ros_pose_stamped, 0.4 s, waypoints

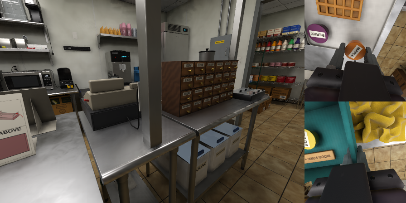R 362 -289 121, 20 1 -98, 0 -100 -1, 13. L 418 360 59, 2 1 -100, -100 0 -2, 50. Base. Camera 1579 1060 382, -79 54 -28, 57 82 -3
right_pose: {position: {x: 0.3616, y: -0.2894, z: 0.1209}, orientation: {x: -0.995, y: 0.001, z: -0.101, w: 0.003}}
right_gripper: {position: 0.0131}
left_pose: {position: {x: 0.4176, y: 0.3596, z: 0.0587}, orientation: {x: -0.707, y: 0.707, z: -0.003, w: 0.009}}
left_gripper: {position: 0.0502}
base: {forward: 0.0000, left: 0.0000, turn_left: 0.000}

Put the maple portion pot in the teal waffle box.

right_pose: {position: {x: 0.3611, y: -0.2895, z: 0.1219}, orientation: {x: -0.995, y: 0.001, z: -0.103, w: 0.007}}
right_gripper: {position: 0.0072}
left_pose: {position: {x: 0.4089, y: 0.2812, z: 0.1161}, orientation: {x: -0.707, y: 0.707, z: -0.002, w: 0.006}}
left_gripper: {position: 0.0481}
base: {forward: 0.0002, left: 0.0000, turn_left: 0.000}
